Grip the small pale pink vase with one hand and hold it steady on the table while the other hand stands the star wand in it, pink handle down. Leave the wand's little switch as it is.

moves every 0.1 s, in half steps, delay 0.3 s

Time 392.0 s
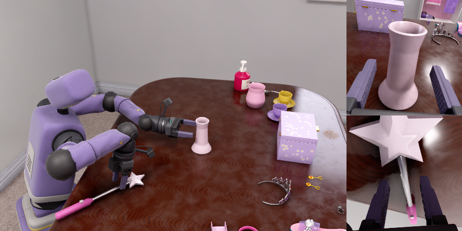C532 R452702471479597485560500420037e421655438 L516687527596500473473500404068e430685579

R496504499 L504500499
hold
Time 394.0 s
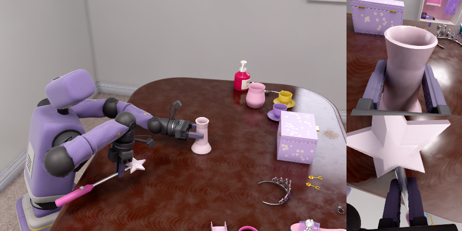C532 R454691472484598489560501420009e420652440 L525688524596499473473500404043e432687569

R559408550526498472500
R559412550527496470500
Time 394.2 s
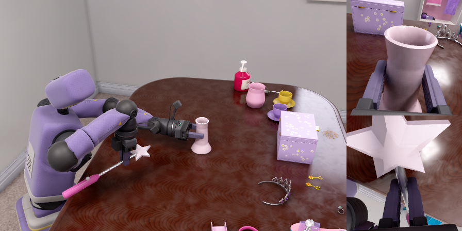C532 R459681477491600496561502420009e422649442 L525688524596499473473500404043e432687569

R561414550527496470500e535478539
R559420550527498470500e544486537
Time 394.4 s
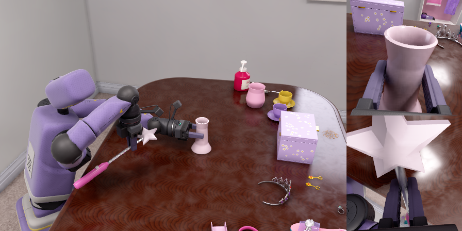C532 R466671482501600506562504421009e425645446 L525688524596499473473500404043e432687569

R559424550525498470500e544490535 L496498501
R559428550525498470500e544492537
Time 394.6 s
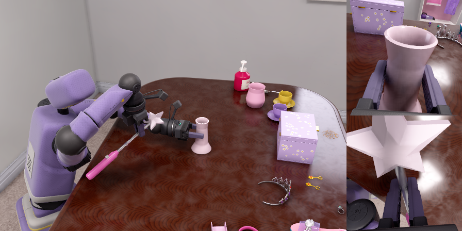C532 R471663486509599514563505422009e427642450 L525688524596499473473500404043e432687569

R559434550527498470500e541494538
R559438550527500470500e539498538
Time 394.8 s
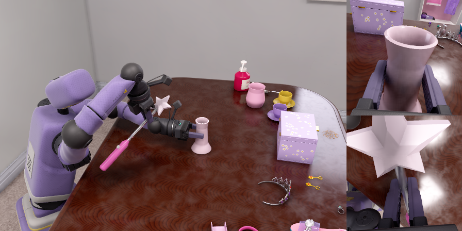C532 R479652493521594526565506424009e431640454 L525688524596499473473500404043e432687569

R559442550525500470500e537500537
R559446550525498470500e537504537
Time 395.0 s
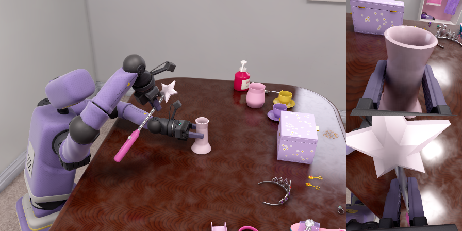C532 R486644498531589534566506425009e435639458 L525688524596499473473500404043e432687569

R559450548525500470500e534506534
R558456547526500468500e529504529
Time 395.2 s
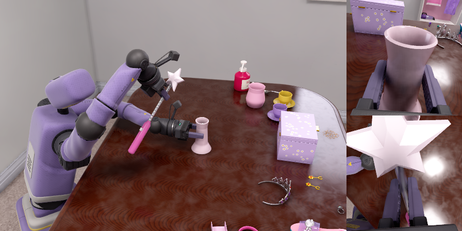C532 R492638503540581543567506426009e439638462 L525688524596499473473500404043e432687569

R558460547526500468500
R556464547525500470500
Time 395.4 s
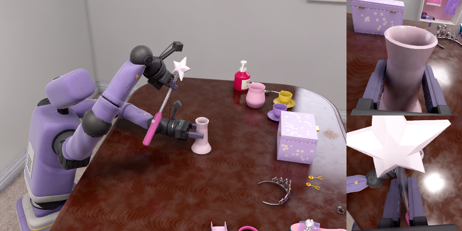C532 R499632509548572551568506427009e442638466 L525688524596499473473500404043e432687569

R554468544523500469500
R551474541523500471500
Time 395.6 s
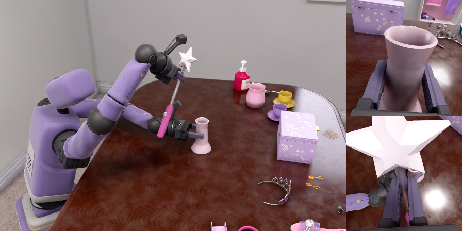C532 R504628512553564555569505428009e445639469 L525688524596499473473500404043e432687569

R544480535520500474500
R528486524514500481500
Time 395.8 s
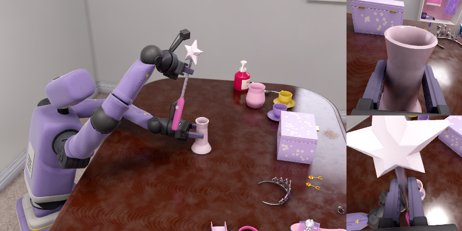C532 R512623519561549562570504428009e447639471 L525688524596499473473500404043e432687569

R517492515510502488500
hold
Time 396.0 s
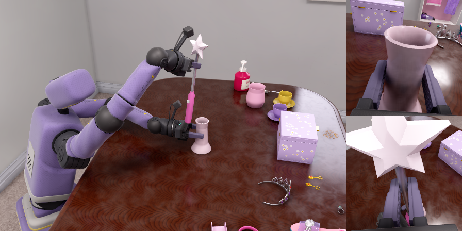C532 R518620524566537566570502429009e450641473 L525688524596499473473500404043e432687569

hold
R496500501
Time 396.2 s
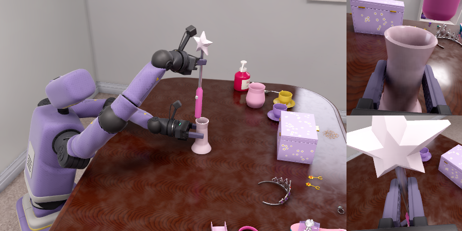C532 R522619526568529568570501429009e451642474 L525688524596499473473500404043e432687569

hold
hold
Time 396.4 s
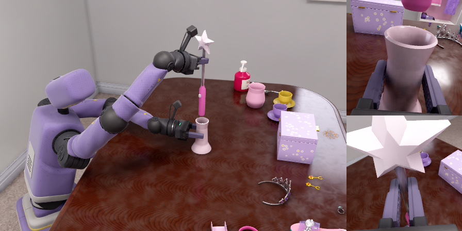C532 R523619527569526568570501429009e452642475 L525688524596499473473500404043e432687569

hold
R498510501499500498500
R499522504
R497530503
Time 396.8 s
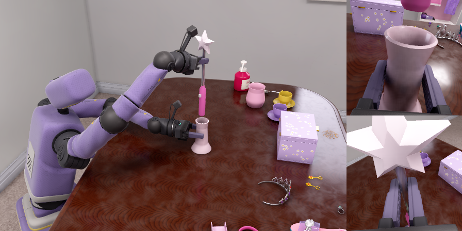C532 R523619527569526568570501428009e452642475 L525688524596499473473500404043e432687569

R494536500
R494550498
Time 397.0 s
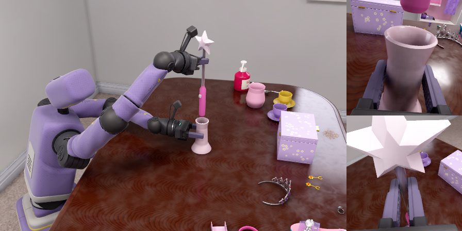C532 R523619527569526568570500428009e452642474 L525688524596499473473500404043e432687569

R496564501
R496568501
